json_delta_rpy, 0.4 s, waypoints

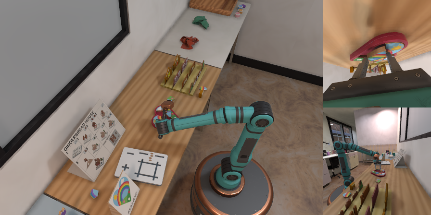R 559 -149 46, 5 -74 -68, 100 6 0, 52. Base. Camera 454 975 1453, 7 -66 -75, -99 -12 1

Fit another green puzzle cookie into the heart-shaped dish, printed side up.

{"arm": {"position": {"x": 0.1, "y": 0.6, "z": -8.1}, "grip": 0.46}}
